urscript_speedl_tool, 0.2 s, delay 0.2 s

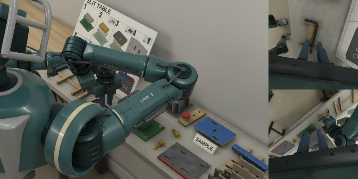R -144 832 1058, 10 92 37, -41 -31 86, 22. L -106 1042 1226, -4 100 7, 82 0 58, 22. Base. Camera 1070, 0 62 78, 100 0 0

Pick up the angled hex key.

speedl(in_tool([0.000, 0.000, 0.000, 0.00, 0.00, 0.00]), a=5) # right
rq_move(204) # right
speedl(in_tool([0.000, 0.001, 0.002, 0.00, 0.00, 0.00]), a=5) # left
rq_move(255) # left
set_base([0.000, 0.000, 0.00])
